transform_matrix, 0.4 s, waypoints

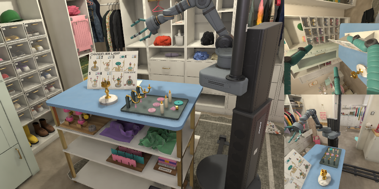R 735 149 386, 81 41 -42, 0 -72 -70, 128. Base. Camera -483 1107 599, 71 -57 -41, -65 -75 -9
matrix: 0.592 0.002 0.806 0.735 -0.561 -0.716 0.414 0.149 0.578 -0.698 -0.424 0.386; gripper: 0.128
base: 0.000 0.000 0.000

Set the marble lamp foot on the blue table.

matrix: 0.349 -0.474 0.809 0.774 -0.937 -0.184 0.296 0.257 0.009 -0.861 -0.508 0.337
